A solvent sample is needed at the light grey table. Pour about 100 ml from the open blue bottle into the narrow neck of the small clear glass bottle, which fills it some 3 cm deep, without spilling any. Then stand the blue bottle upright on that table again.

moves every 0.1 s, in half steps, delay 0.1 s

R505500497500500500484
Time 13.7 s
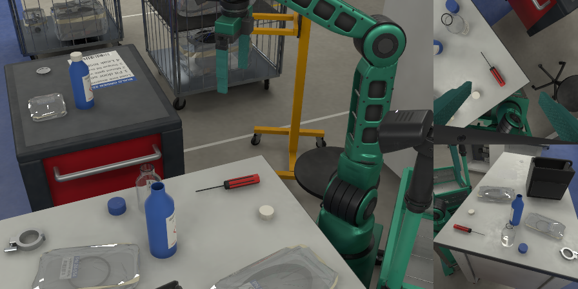C536 R510661542499600501540500592128e603634541

R503504491497500502500
R501506483493500504500
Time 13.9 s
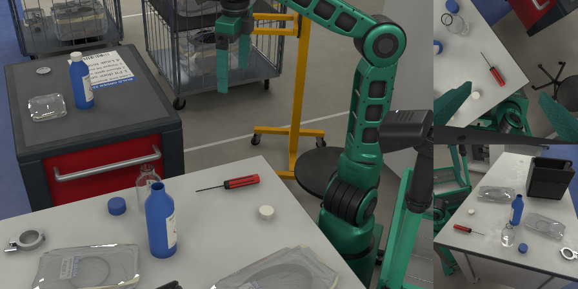C536 R510661541499600500540501592128e604634542

R495510467486500507500
R487518444479498512500
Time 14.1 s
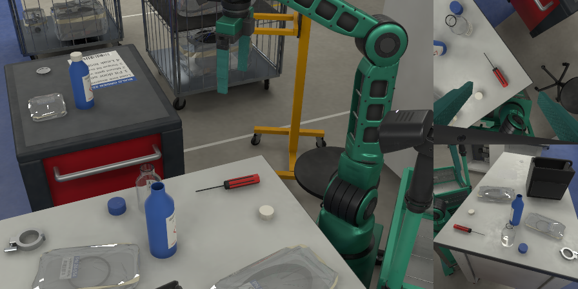C536 R509662538496600495540506592112e605635544

R482524426475498517500
R479530411472500519500
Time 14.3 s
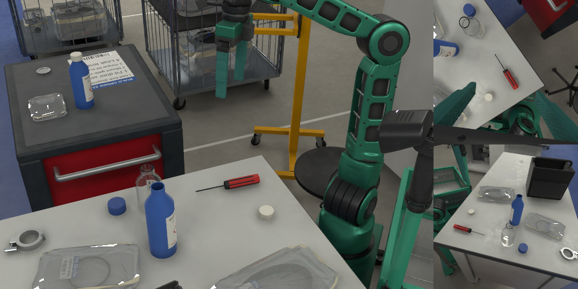C536 R506664530491599486538516591112e608636547

R477538400472500519500
R476540398476500518500
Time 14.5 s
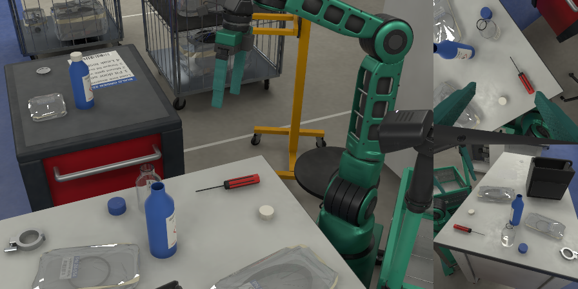C536 R503668520484596476537528589112e611637551

R476542398483500518500
R478544402489502519500
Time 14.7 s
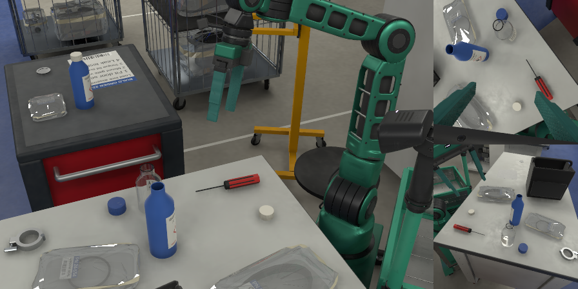C536 R500673509478593470535536587112e613637552

R478546406494502521500
R478548406499500524500
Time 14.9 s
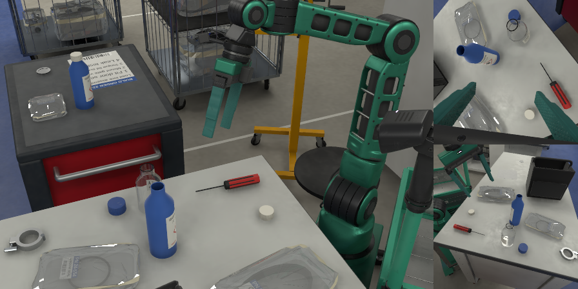C536 R498678499472591469533540586112e616637549

R476552410505500526500
R475552416511500527500
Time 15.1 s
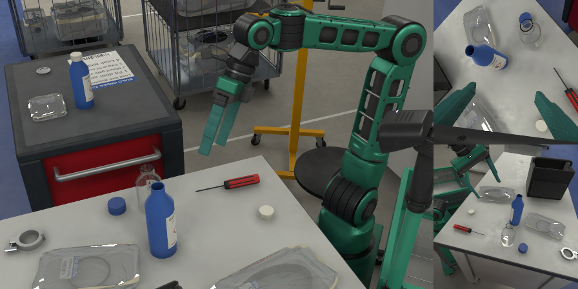C536 R496682492466589470530541586112e617637547

R474554421517500529500
R476548432520500530500
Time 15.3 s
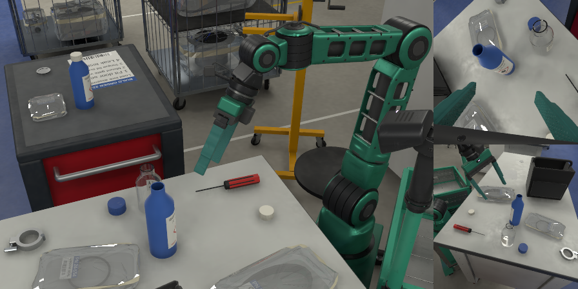C536 R492690481455586476525539589112e619636541

R478542445522500529500
R479540454524500529500
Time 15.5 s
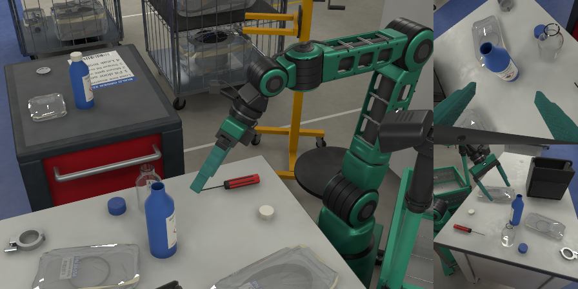C536 R489695475446582482521534592112e619636537

R481534464526500528500
R482528473528498527500
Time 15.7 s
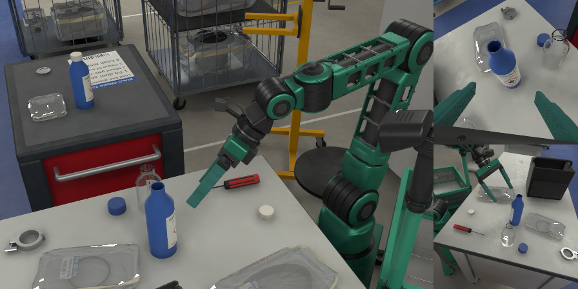C536 R487699471438577489518527594112e617635534

R484526479528498527500
R486522486527498526500
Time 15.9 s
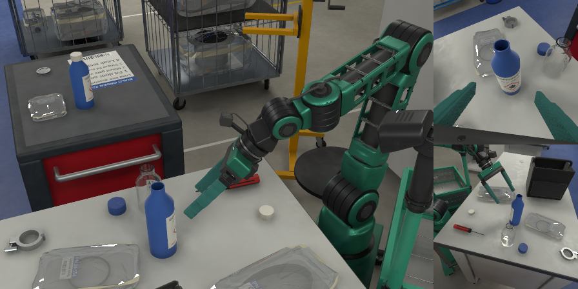C536 R485702469430571497515519597112e615634531

R486518490527498523500
R488516496526498521500
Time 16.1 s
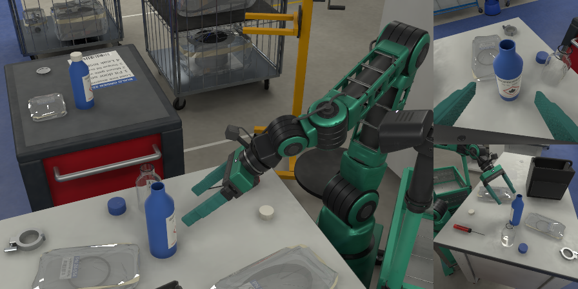C536 R483704468424565503513511599112e611634528

R492510498521498517500
R497504499515500512500
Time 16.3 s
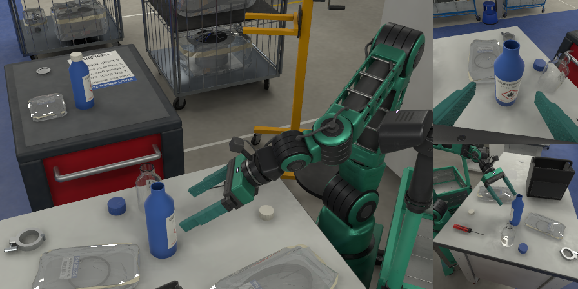C536 R481705468420560507511503599112e609633525

R499502498509500506500
hold
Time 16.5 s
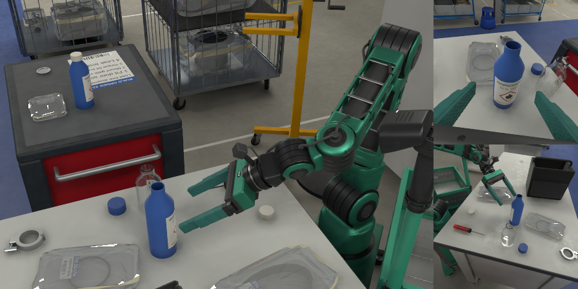C536 R481706468418557509511500599112e607633524

hold
hold
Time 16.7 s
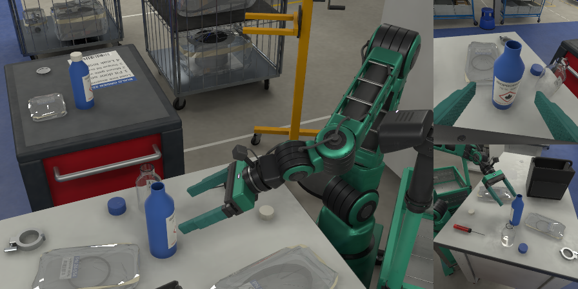C536 R481706468418557509511500599112e607633524

hold
R502498496
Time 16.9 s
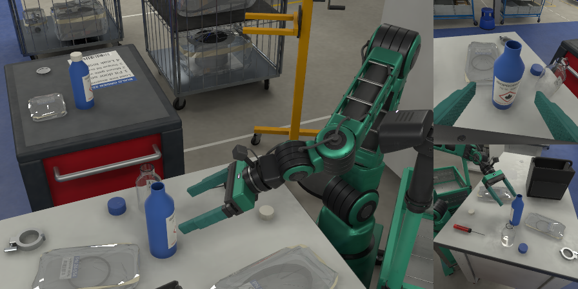C536 R481706468418557509511500599112e607633524

R504498495
hold
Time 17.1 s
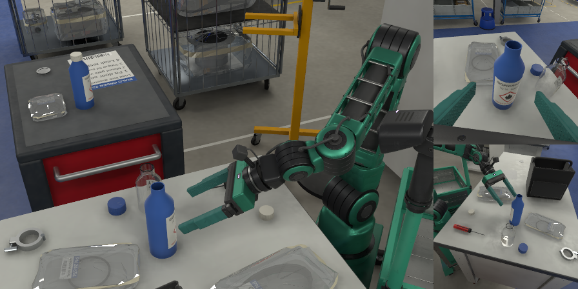C536 R481706468418557509511500599112e607633524

hold
hold
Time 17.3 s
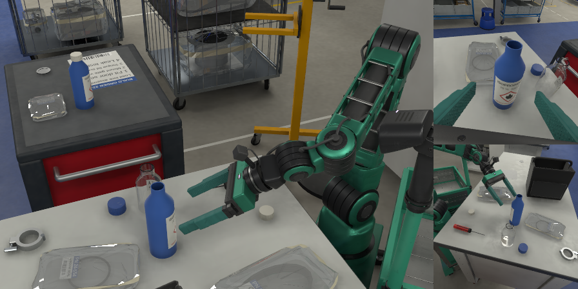C536 R481706468418557509511500599112e607633524

R493504500
R481512503
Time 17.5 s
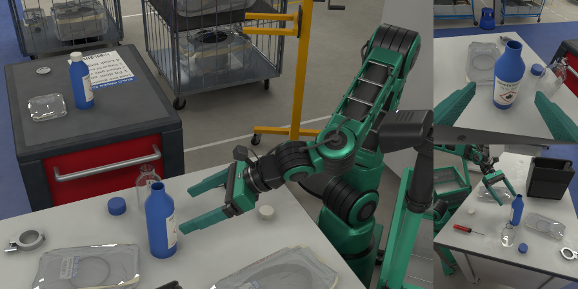C536 R481706468418557509511500599112e606633524

R461524507
R448534508500500500482
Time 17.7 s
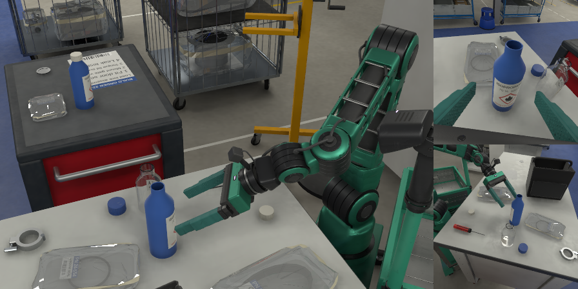C536 R476709469418557509511500599112e603633522

R438540508
R440540507500500500478
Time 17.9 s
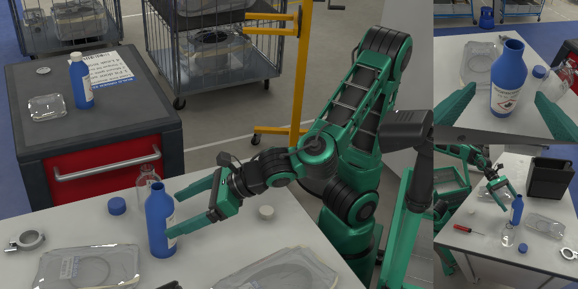C536 R471712470419557509511500599112e601633521

R453532505
R471522503
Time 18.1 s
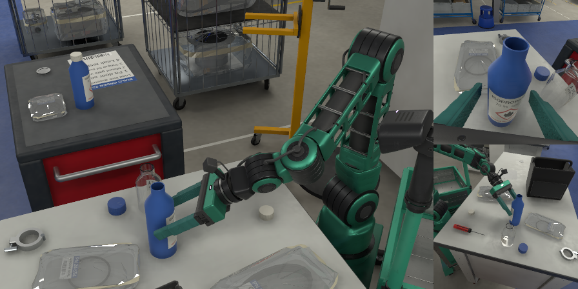C536 R463718471419558510512500599090e593633517

R484510501
R493504500
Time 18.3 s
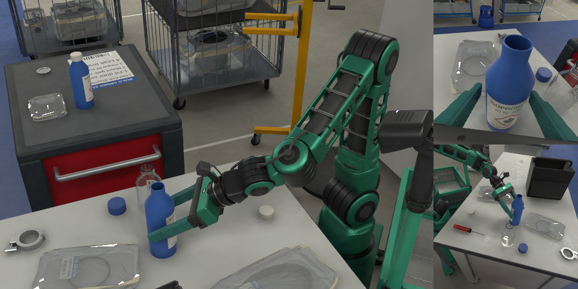C536 R461719471419558510511500599090e591633516

R499500498
hold
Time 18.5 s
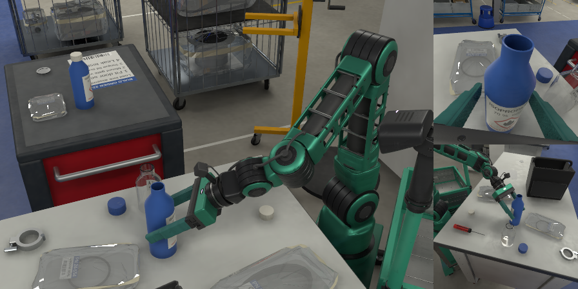C536 R461719471419557509511500599090e591633516

R503498498500500500464
R503498498
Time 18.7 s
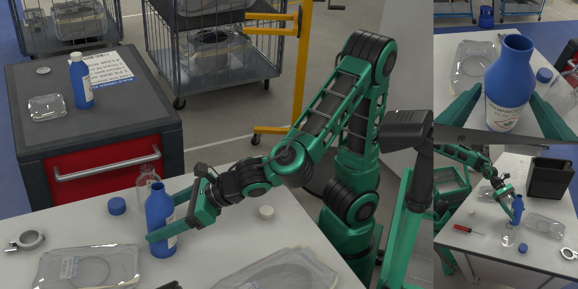C536 R461719471419557509511500599090e591633516

hold
hold
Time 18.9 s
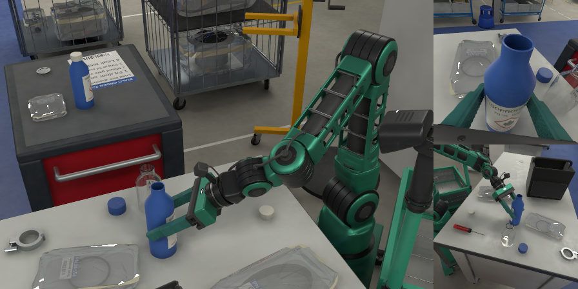C536 R461719471419558509511500599063e591633516

hold
hold
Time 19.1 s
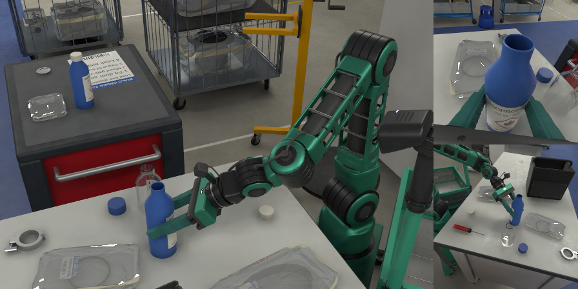C536 R461719471419557509511500599064e591633516

hold
hold
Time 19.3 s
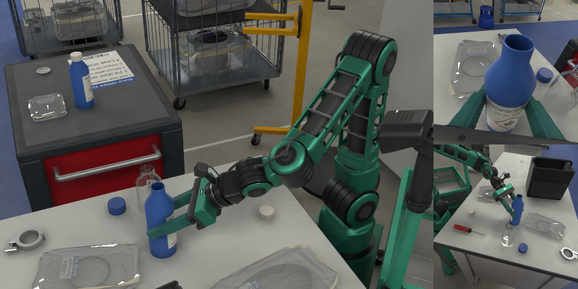C536 R461719471419557509511500599064e591633516

R502490499
R502478499
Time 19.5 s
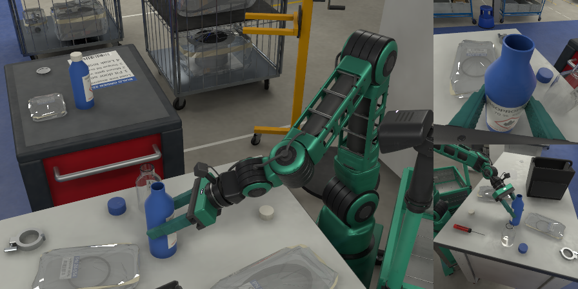C536 R461719471419558509511500599064e591633516

R503452498
R503434498
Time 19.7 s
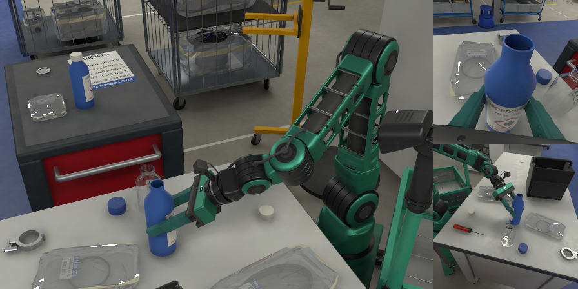C536 R461715471419558509511500599064e592633517

R503438498
R503456498
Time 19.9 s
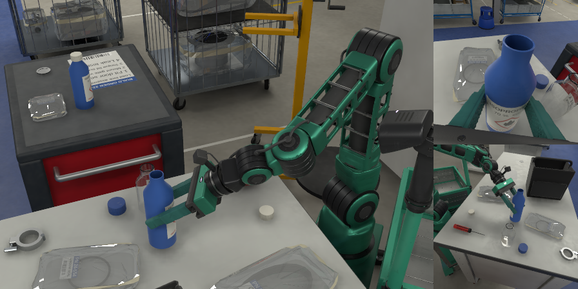C536 R461708471419558509511500599064e595633518

R503478498
hold
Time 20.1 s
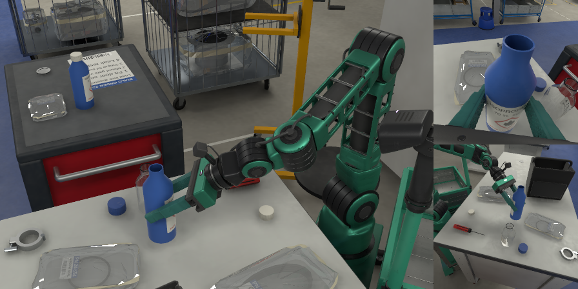C536 R461706471419558509511500599064e596633519

R502496499
hold
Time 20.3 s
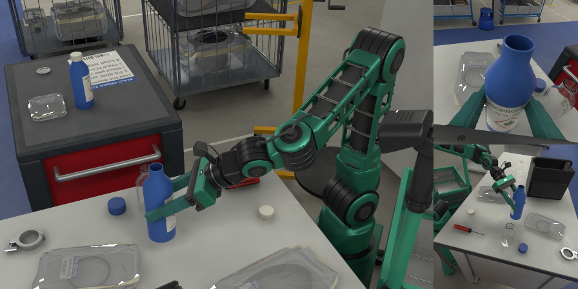C536 R461706471419558509511500599064e596633519

hold
hold
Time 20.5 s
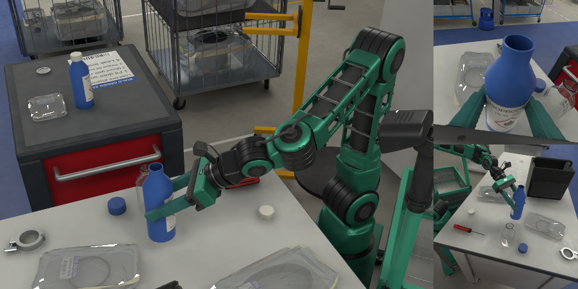C536 R461706471419558509511500599064e596633519

R501494497496502501500
R501490497489502502500
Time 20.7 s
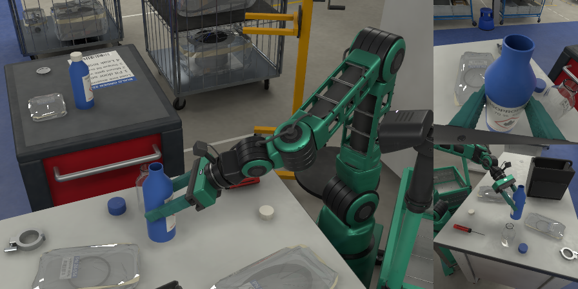C536 R461705471419558509512501599064e596633519

R499486498481504501500
R496484498474506498500
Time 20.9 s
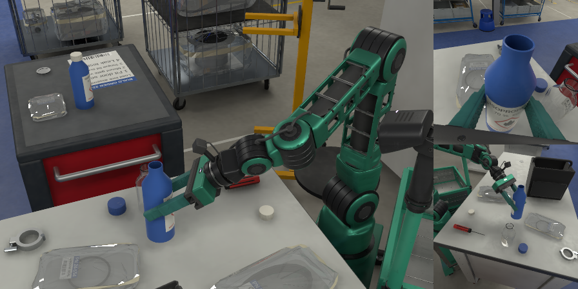C536 R460704471419558506513508599064e597633520

R492484496469508497500
R492486496466508496500
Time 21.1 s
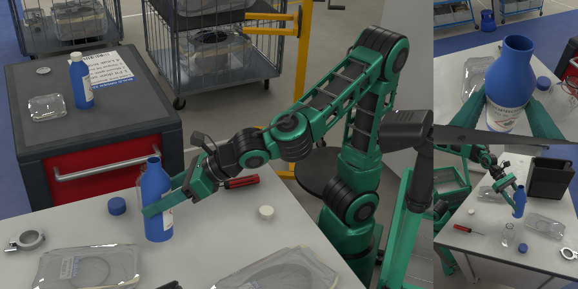C536 R459703471420559503516516597064e598633520

R492488496466510496500
R491492494466510496500
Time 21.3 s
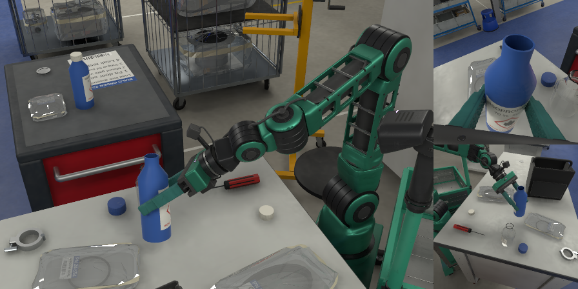C536 R458702470421561497521531593064e600633522

R490496492465508494500
R491498497465506494500
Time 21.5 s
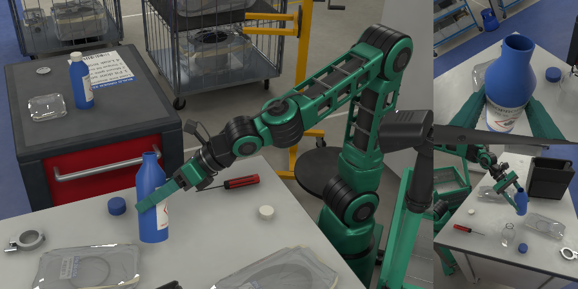C536 R457702470422562493524540589064e600633522

R490502499465508494500
R491504501467508493500
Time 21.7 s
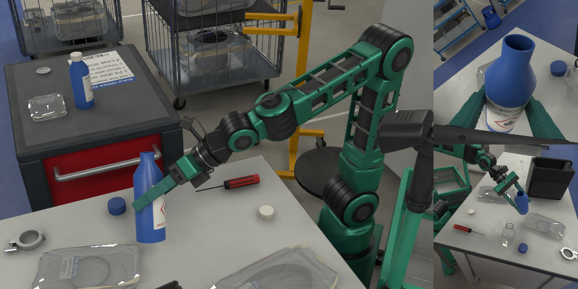C536 R455703470423562485528553580064e601633523

R491508504466506492500
R493510507466506492500
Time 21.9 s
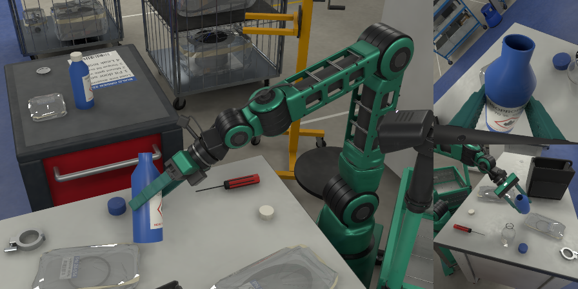C536 R454704470425563479532562572064e601633523

R495512511468506492500
R497512514471504493500
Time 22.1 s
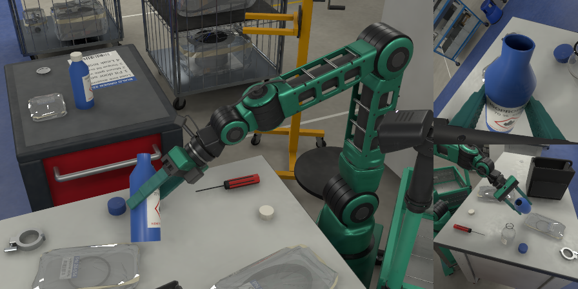C536 R453706471426562474536569563064e601633524

R496508512478504496500
R498504508486502497500
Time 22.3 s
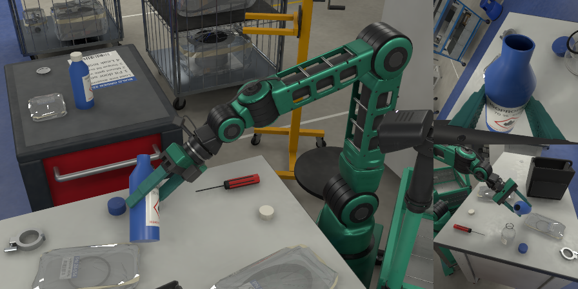C536 R452707473427561469538574556064e600633524

hold
hold
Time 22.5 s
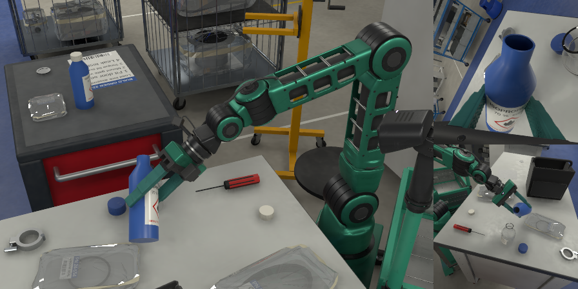C536 R452707473428561468539575554064e600633524

hold
hold
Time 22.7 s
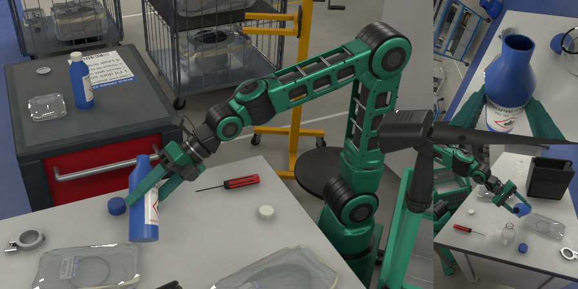C536 R452707473428561468539575554064e600633524

R503498501496500501500
R504500502490500499500
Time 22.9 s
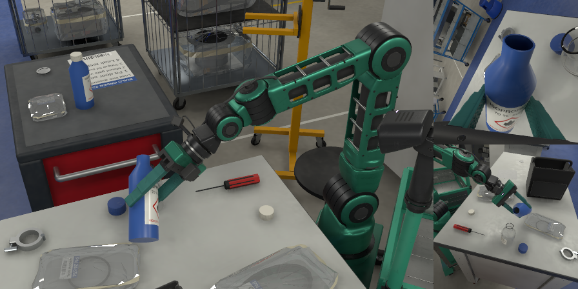C536 R452708473428561467539575553064e600633524

R504502507484500498500
R503502508480500499500
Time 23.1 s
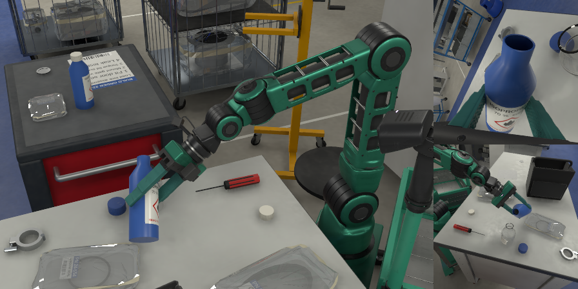C536 R452708474428559464539578549064e600633524

R504504509477500498500
R504502509477500498500
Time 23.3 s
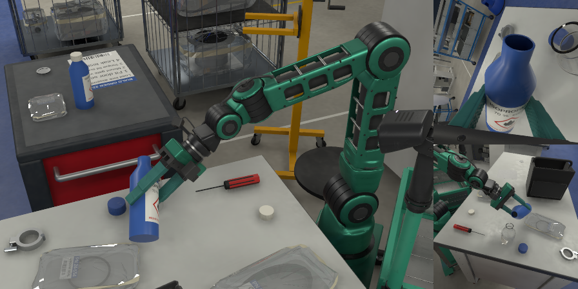C536 R452709475428556459540581542064e599633525

R504502509481500501500
R503502508483500499500
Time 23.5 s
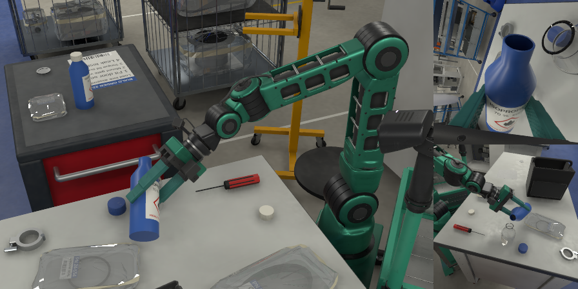C536 R452710477429553455540584536064e598633525

R501496504486500500500
R501492502488500501500
